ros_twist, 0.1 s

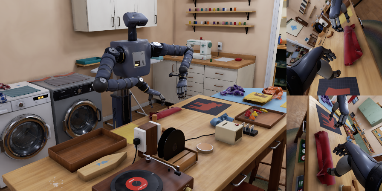R 350 -48 83, 18 4 -98, 52 85 13, 60, tips 15 9 124, 21 84 125, 4 84 125, -12 85 122, -28 87 109. L 387 178 100, 21 -5 -98, -42 90 -13, 44, tips 15 -18 124, 21 -76 125, 4 -76 126, -12 -77 122, -28 -79 109. Base. Camera 1618 -1371 734, -70 65 -30, 69 73 -2

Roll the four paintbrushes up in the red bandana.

right_twist: {linear: {x: 0.021, y: 0.039, z: -0.001}, angular: {x: 0.11, y: 0.08, z: -0.59}}
right_gripper: {position: 0.060}
right_thumb: {thumb_x: 0.000, thumb_y: 0.000, thumb_z: 0.000}
right_index: {index_x: 0.000, index_y: 0.000, index_z: 0.000}
right_middle: {middle_x: 0.000, middle_y: 0.000, middle_z: 0.000}
right_ring: {ring_x: 0.000, ring_y: 0.000, ring_z: 0.000}
right_little: {little_x: 0.000, little_y: 0.000, little_z: 0.000}
left_twist: {linear: {x: 0.089, y: 0.075, z: 0.007}, angular: {x: -0.06, y: 0.11, z: 0.43}}
left_gripper: {position: 0.044}
left_thumb: {thumb_x: 0.000, thumb_y: 0.000, thumb_z: 0.000}
left_index: {index_x: 0.000, index_y: 0.000, index_z: 0.000}
left_middle: {middle_x: 0.000, middle_y: 0.000, middle_z: 0.000}
left_ring: {ring_x: 0.000, ring_y: 0.000, ring_z: 0.000}
left_little: {little_x: 0.000, little_y: 0.000, little_z: 0.000}
cmd_vel: {linear: {x: 0.000, y: 0.000}, angular: {z: 0.00}}
